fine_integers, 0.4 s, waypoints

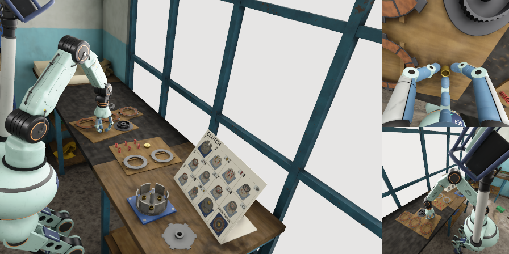R 374 258 26, -1 0 -100, 0 -100 0, 26, tips 0 -21 147, 18 11 147, -18 11 146. Base. Camera -160 -1184 922, 56 68 -48, 81 -57 15
37379,25775,2577,31367,69,-93,2600,0,-2053,14688,1820,1092,14659,-1834,1072,14644,0,0,0

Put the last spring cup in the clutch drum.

37378,25778,2583,31367,69,-95,1513,0,-1422,14598,1420,792,14659,-1434,872,14644,-10,-65,7
